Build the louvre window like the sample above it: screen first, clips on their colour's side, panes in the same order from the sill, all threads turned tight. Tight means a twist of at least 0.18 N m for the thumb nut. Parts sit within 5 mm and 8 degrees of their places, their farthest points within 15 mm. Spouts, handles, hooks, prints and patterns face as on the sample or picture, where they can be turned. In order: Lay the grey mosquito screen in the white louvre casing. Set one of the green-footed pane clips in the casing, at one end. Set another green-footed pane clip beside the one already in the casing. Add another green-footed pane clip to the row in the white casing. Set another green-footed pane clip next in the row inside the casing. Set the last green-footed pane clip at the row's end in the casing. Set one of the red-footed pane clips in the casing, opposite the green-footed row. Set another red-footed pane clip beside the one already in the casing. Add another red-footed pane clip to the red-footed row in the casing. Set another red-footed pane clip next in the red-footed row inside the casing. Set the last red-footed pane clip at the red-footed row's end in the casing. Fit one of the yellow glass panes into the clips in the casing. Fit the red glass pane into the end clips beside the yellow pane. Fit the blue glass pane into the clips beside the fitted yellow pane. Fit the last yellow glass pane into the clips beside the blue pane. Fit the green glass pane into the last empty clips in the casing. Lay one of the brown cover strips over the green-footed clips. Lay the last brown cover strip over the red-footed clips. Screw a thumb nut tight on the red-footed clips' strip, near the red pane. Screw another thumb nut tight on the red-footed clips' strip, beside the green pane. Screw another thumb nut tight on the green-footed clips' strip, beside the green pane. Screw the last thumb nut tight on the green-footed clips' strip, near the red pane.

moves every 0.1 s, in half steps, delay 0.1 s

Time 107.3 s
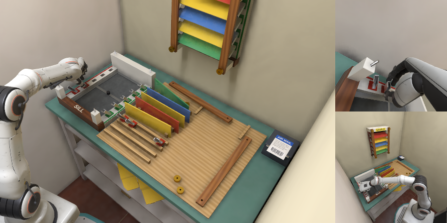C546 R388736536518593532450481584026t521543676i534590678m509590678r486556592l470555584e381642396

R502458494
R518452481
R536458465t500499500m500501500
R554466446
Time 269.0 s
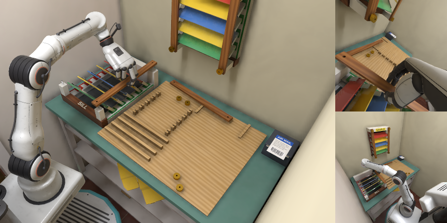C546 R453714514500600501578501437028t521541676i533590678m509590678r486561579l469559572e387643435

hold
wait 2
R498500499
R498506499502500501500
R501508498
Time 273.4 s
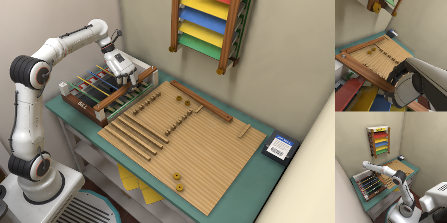C546 R453723514499600501578501438028t521541677i533590678m509590678r486561579l469559572e387643435

hold
Rt501516496i499493498m500492497
Rt501500500i500500501m500499500
Rt500499500i500501500m500501500
Rt500499500i500502500m500502500
Rt500499500m500502500
Rt500498500i500503500m500503500
Rt500495500i500505500m500505500r500498505l501498503
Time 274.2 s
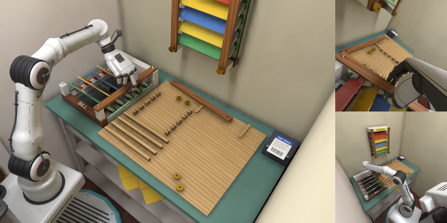C546 R453723514499600501578502437033t521538677i533593678m509593678r486561579l469559572e387643435

Rt500496500l501497505
Rt500498500r500498510l501497508
Rt501501500r500499507l501499505
hold
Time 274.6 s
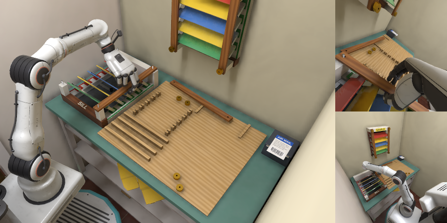C546 R453723514499600501578501437042t521534677i533597678m509597678r486558585l469556578e387643435

Rr500500503l501500502
Rr500500503l500500502
Rr500500503l500500503
Rr500499502
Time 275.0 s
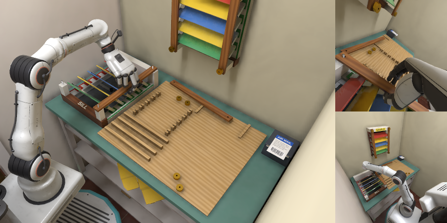C546 R453723514499600501578501437041t521535677i533597678m509597678r486558592l469556582e387643435

R500488497l501500502
R500468497
R507454498500496500500t500497500i500503500m500503500
R520452498500488500500
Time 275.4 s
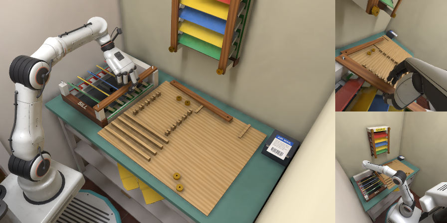C546 R454717514499600501579501438042t521535677i533598678m509598678r486557594l470556584e387643434

R541466500501480498500t500498500
R567486500503474497500
R582506500503468497500
R582516500503466497500
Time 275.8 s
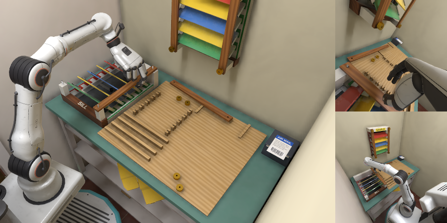C546 R464713515500600502587501452047t521533677i533600678m509600678r486557594l470556584e388643433

R582520500504464495500
R578522499505464494500
R575520499503464493500
R574520498503464493500
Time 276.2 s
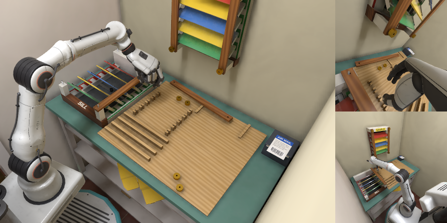C546 R482718516501600503597500477047t521533677i533600678m509600678r486557594l470556584e392642430

R572520500505464494500
R572520500505464494500
R572518500503464493500
R570516500502466494500
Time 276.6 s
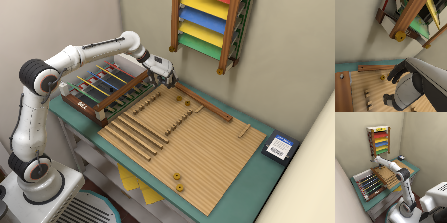C546 R498722516503600504600497505047t521533677i533600678m509600678r486557594l470556584e397643429

R572516500502464494500
R572516500503464493500
R575516499503466493500
R580516500503466493500
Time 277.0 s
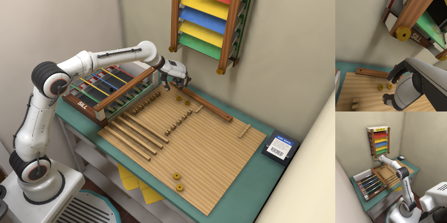C546 R514726517505600505594493532047t521533677i533600678m509600678r486557594l470556584e405646429

R582516500502466494500
R588516499502464494500
R585516500503468493500
R580516500503472493500
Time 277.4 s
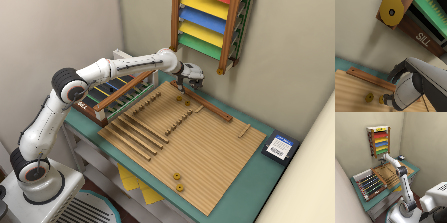C546 R533730518507600506582491556047t521533677i533600678m509600678r486557594l470556584e418654432

R561518501504480495500
R538526500503488497500
R520528501503494497500
R508522499
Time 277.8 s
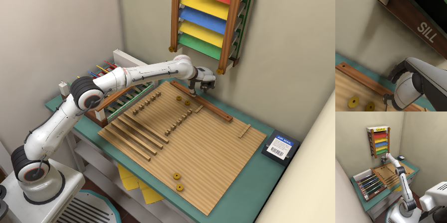C546 R545735519508599508573489567047t521533677i533600678m509600678r486557594l470556584e430665434

R500512497
hold
R497500500
hold
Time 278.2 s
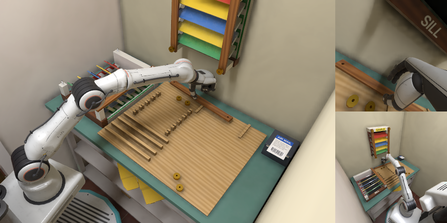C546 R546738519509599509573487567047t521533677i533600678m509600678r486557594l470556584e431666434

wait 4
R496496499
hold
R497496500
hold
hold
R497512500
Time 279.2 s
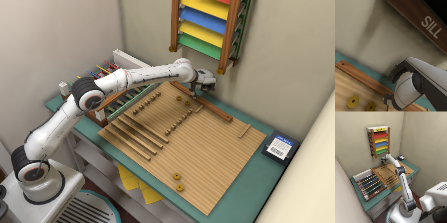C546 R545737519509599509573487567047t521533677i533600678m509600678r486557594l470556584e431666434

R497524503
R497532503
R498530499
R498524499
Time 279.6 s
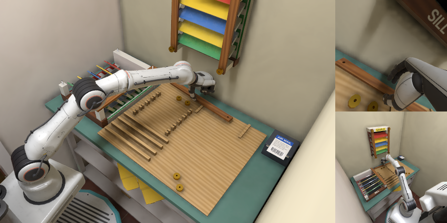C546 R545743519509599509573487567047t521533677i533600678m509600678r486557594l470556584e432667434

R498514499
R498504499
hold
hold
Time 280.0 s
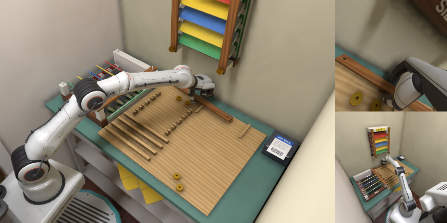C546 R545746519509599509573487567047t521533677i533600678m509600678r486557594l470556584e432668435

Rt500504500i500497500m500497500
Rt500506500i500495500m500495500
Rt500506500i500495500m500495500
Rt500505500i500495500m500495500
Rt500505500i500495500m500495500
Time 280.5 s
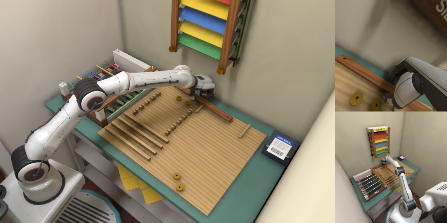C546 R545746519509599509573487567037t521538677i533596678m509596678r486557594l470556584e432668435

Rt500505500i500495500m500495500
Rt500501499i500499499m500499499
Rt501512496i499495498m500495497r500500498l500500498
Rt502524493i499490497m500490496r500500496l500500496
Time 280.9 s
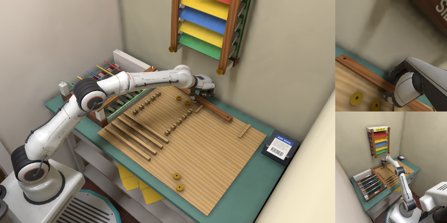C546 R545746519509599509573487567032t521540677i534593678m509593678r486557593l470556584e432668435

Rt503531490i498486496m499486495r500500496l501500496
Ri498485496r500500496l501501496
Rm499485494r500500496l501501496
Rr500500496
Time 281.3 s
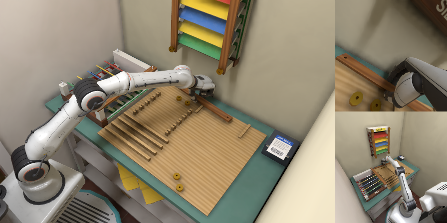C546 R545747519509599509573487567028t522543676i533592678m508592678r486557589l470556580e432668435

Rt502530490r499501496l500501497
Rr499501496l500501497
R497494500
R497478500r500501497l500501497
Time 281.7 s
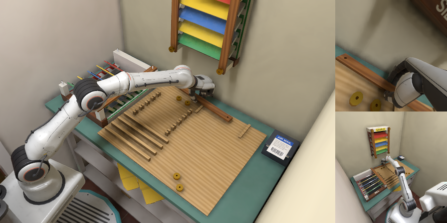C546 R545746519509599509573487567028t522542676i533592678m509591677r486557584l470558576e432668435

R495456496
R484440482500496500500
R470436468499490502500r500502499l500501499
R453432459499484502500
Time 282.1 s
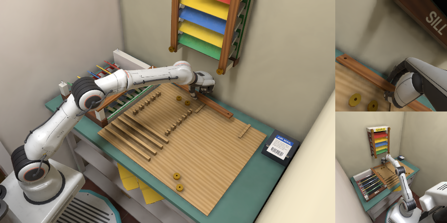C546 R544739518509599509572487568028t521542676i533592678m509592677r486558581l469559573e430665433

R440426454497480500500
R431424455496480502500r499502499
R430426459497478503500
R425430465497476503500
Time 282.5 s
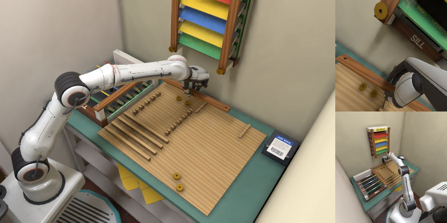C546 R532724508509599508563488577028t521542676i533592678m509591677r486560580l469560572e420653425

R423432468496476505500
R419432473496474505500
R416434476496474505500
R413438481496474505500
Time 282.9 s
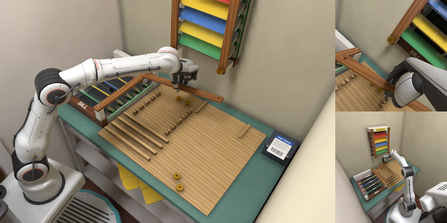C546 R516709501507599508548490587028t521542676i533592678m509591677r486561580l469560572e409644417

R409440485496472505500
R408442490496472505500
R407446494496472505500
R405448500496470505500
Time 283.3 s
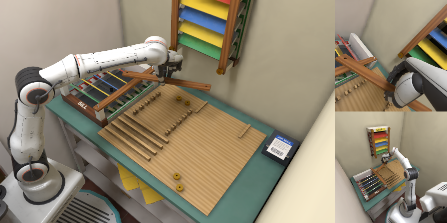C546 R497696498505600507529492595028t521542676i533592678m509591677r486561580l469560572e398639412

R403452506496470505500
R400456512498470506500
R401460515498470506500
R401464520499470504500
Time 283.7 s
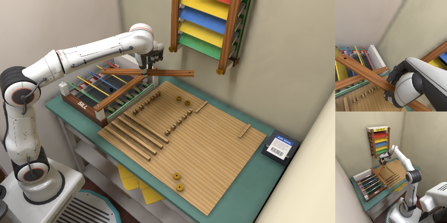C546 R473685499502600506505494600028t521542676i533592678m509591677r486561580l469560572e388636408

R402468526499470504500
R402474532498470506500
R404478536498470506500
R402484542499470504500
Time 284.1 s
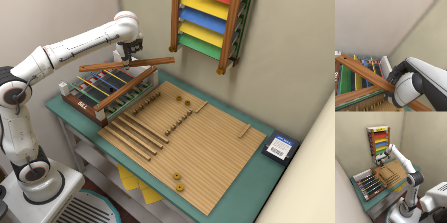C546 R454679503500600505486495599028t521542676i533592678m509591677r486561580l469560572e384635407

R402490544499470504500
R406496550499470504500
R408502557501472506500
R410510561501472506500
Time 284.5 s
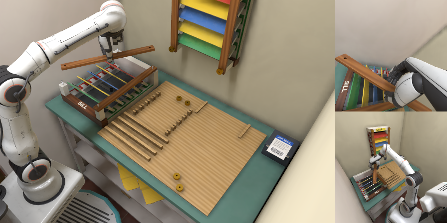C546 R433677513497600503464496593028t521542676i533592678m509591677r486561580l469560572e383635409

R416516563502472504500
R423526566502474504500
R428534570503474505500
R435542571503476505500
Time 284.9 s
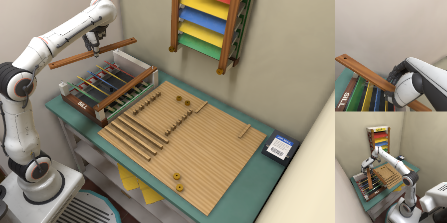C546 R415680526495600502446496584028t521542676i533592678m509591677r486561580l469560572e384637416

R444550573502476504500
R455558572503478503500
R465568572505478504500
R480576566505480504500
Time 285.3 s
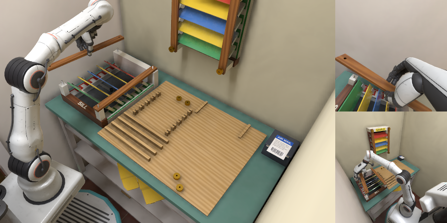C546 R401693544493600501430494571028t521542676i533592678m509591677r486561580l469560572e389643433

R492582561502482504500
R503572541503488503500
R508558522503492503500
R507540508
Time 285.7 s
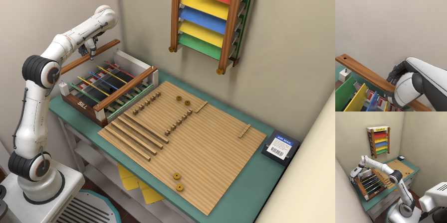C546 R399708555491600501422492563028t521542676i533592678m509591677r486561580l469560572e393649443

R503526503
R501510498
hold
hold
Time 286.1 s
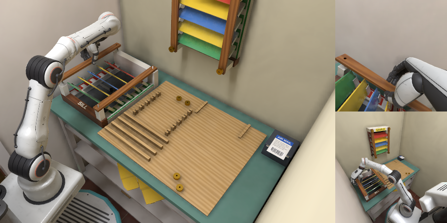C546 R400715557490599501421491561028t521542676i533592678m509591677r486561580l469560572e394651446

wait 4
R503498497
hold
hold
hold
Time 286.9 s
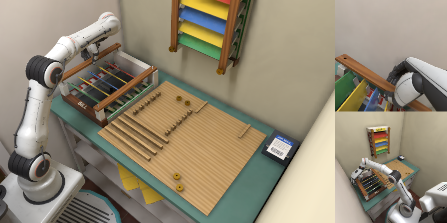C546 R400715557490599502422491561028t521542676i533592678m509591677r486561580l469560572e394651445

R500504497
R501508498498502499500m500487495
R500508500
R497504500
R497502497
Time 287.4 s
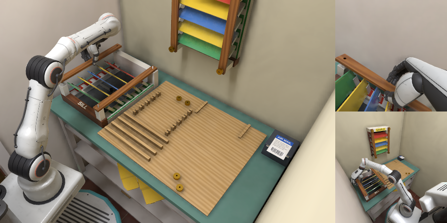C546 R401716557491600501422492562028t521542676i533591678m509592677r486561580l469560572e394651446

R498502493
R502500494
R505500497
R506500499
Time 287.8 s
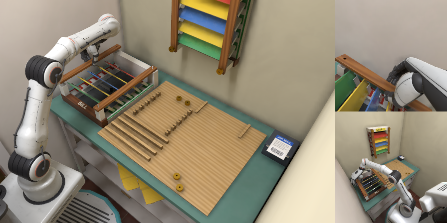C546 R400717556490600501422492562028t521542676i533592678m509592677r486561580l469560572e394650445

R502500501
R497498500
R496500499
R496502499
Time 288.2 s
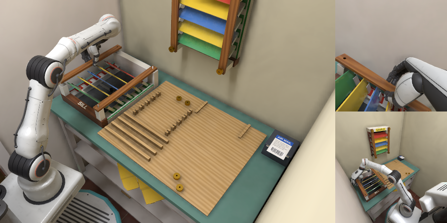C546 R401717557490600501422492562028t521542676i533591678m509592677r486561580l469560572e394651446

R498504499
R500508497
R504510495
R504506495
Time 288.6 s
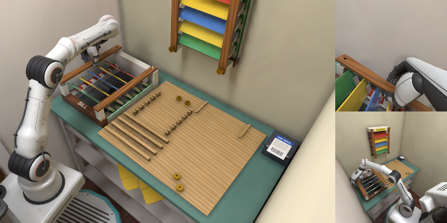C546 R400719557491600501422492562028t521542676i533592678m509592677r486561580l469560572e394651446

hold
hold
hold
R500504497
R500512497
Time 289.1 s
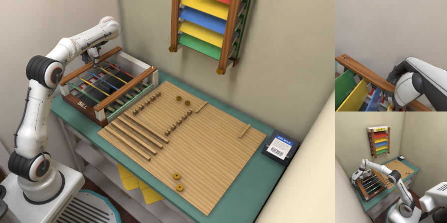C546 R401721557491600501422492562028t521542676i533592678m509592677r486561580l469560572e394651446

R500514497
R501512498
hold
R500500497
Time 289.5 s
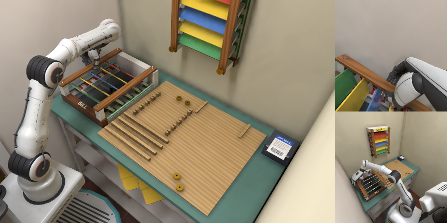C546 R400723557490600501422492562028t521542676i533591678m509591677r486561580l469560572e394651446

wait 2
Rt502515496i499492498m499493498
Rt501500500i500499500m500499500
Rt500499500i500501500m500501500
Rt500499500i500502500m500502500
Rt500499500i500503500m500503500
